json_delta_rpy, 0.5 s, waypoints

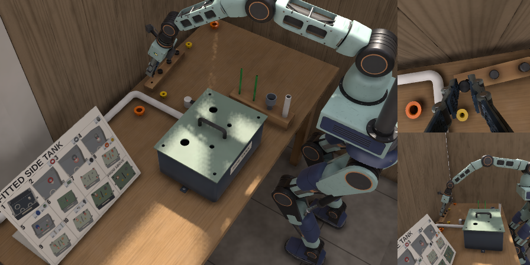R 789 141 105, 39 4 -92, 10 -99 0, 20. Base. Camera -113 1114 1324, 36 -52 -78, -82 -57 -1

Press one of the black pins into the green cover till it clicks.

{"arm": {"position": {"x": -161.4, "y": 9.4, "z": 90.7}, "rotation": {"roll": -0.1, "pitch": 0.1, "yaw": 0.0}, "grip": 0.00}}
